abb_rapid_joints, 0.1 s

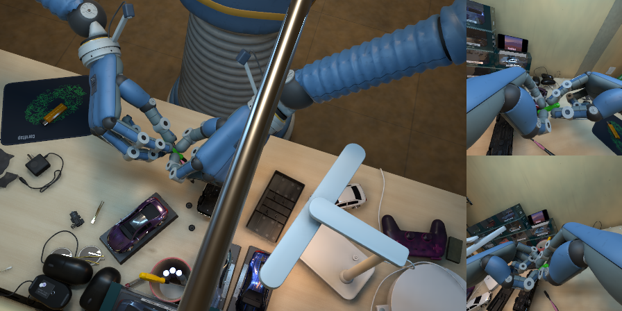R joints 80 45 62 117 -19 33 -14, 624 -4 166, 9 82 -57, 100 -7 6, 6, tips 26 57 199, 42 87 200, 11 90 200, -18 65 106. L joints 100 34 39 114 -20 31 0, 630 29 136, 0 -71 -71, -100 0 0, 0, tips 30 -58 176, 33 -89 178, 11 -71 102, -19 -69 90. Torso joints 328. Camera 1005 231 993, -44 -8 -90, -31 95 6
T_ROB_R: MoveAbsJ [80.2,45.1,62.3,116.6,-19.2,33.1,-13.9], vmax, fine, tool0;
T_ROB_R: g_MoveTo 5.8;
T_ROB_R: Set_thumb [26.4,56.7,198.6];
T_ROB_R: Set_index [41.8,86.5,200.2];
T_ROB_R: Set_middle [11.0,90.2,200.1];
T_ROB_R: Set_ring [-18.2,64.7,106.5];
T_ROB_L: MoveAbsJ [100.2,34.5,38.9,114.0,-19.7,30.6,0.3], vmax, fine, tool0;
T_ROB_L: g_MoveTo 0.0;
T_ROB_L: Set_thumb [29.5,-58.5,175.7];
T_ROB_L: Set_index [33.1,-89.4,178.3];
T_ROB_L: Set_middle [11.0,-71.4,101.6];
T_ROB_L: Set_ring [-18.5,-68.6,90.4];
Set_torso [327.6];

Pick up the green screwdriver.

T_ROB_R: g_MoveTo 0.0;
T_ROB_R: Set_thumb [26.9,65.9,196.2];
T_ROB_R: Set_index [40.8,84.7,198.7];
T_ROB_R: Set_middle [11.0,88.4,198.6];
T_ROB_R: Set_ring [-18.2,64.7,103.5];
T_ROB_L: MoveAbsJ [100.2,34.5,38.9,114.0,-19.7,30.7,0.3], vmax, fine, tool0;
T_ROB_L: g_MoveTo 0.4;
T_ROB_L: Set_thumb [30.5,-64.5,173.5];
T_ROB_L: Set_index [34.2,-83.9,175.3];
T_ROB_L: Set_middle [11.0,-70.9,101.9];
T_ROB_L: Set_ring [-18.5,-67.9,90.6];
